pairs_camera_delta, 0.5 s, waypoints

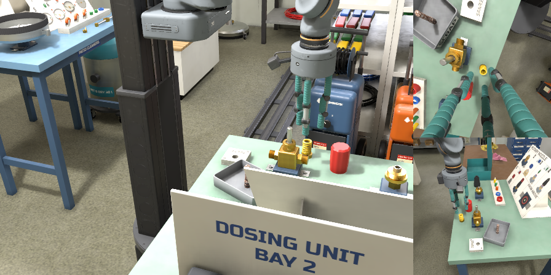R 249 -33 1159, 4 87 49, -59 -37 71, 44. Camera 654, -5 -87 -50

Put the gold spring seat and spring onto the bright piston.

position x=+2 y=+22 z=+15 rotation rx=-0.1 ry=+0.1 rz=-0.3
